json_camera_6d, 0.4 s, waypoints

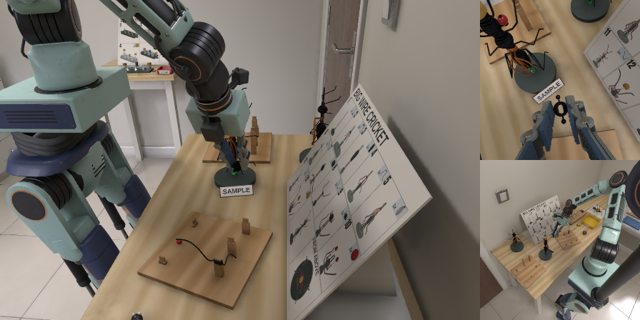R -8 -1 720, 20 56 81, 94 12 -31, 21. Base. Camera 489, -5 -87 -49
{"arm": {"position": [-0.008, -0.001, 0.720], "rotation": [0.274, -0.822, 0.499, 0.941, 0.123, -0.314], "gripper": 0.021}, "base": [0.000, 0.000, 0.000]}

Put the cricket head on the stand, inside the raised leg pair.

{"arm": {"position": [0.093, -0.128, 0.748], "rotation": [0.153, -0.839, 0.522, 0.978, 0.054, -0.200], "gripper": 0.000}, "base": [0.000, 0.000, 0.000]}
